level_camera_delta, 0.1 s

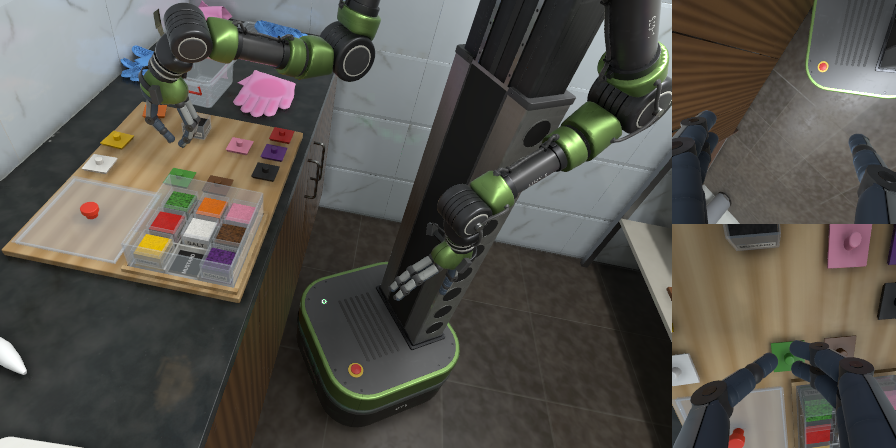R -272 574 787, 8 100 -1, 99 -8 -13, 12, tips 0 -15 145, 12 14 146, -12 14 147. L 278 750 564, -35 93 -15, 85 38 36, 126, tips 0 75 145, 12 -74 147, -12 -74 147. Base. Camera 1537, 9 71 70, 99 -12 0

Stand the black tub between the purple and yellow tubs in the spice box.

R488509574500500496500t500500500i500500500m500500500 L500500500 B500500500
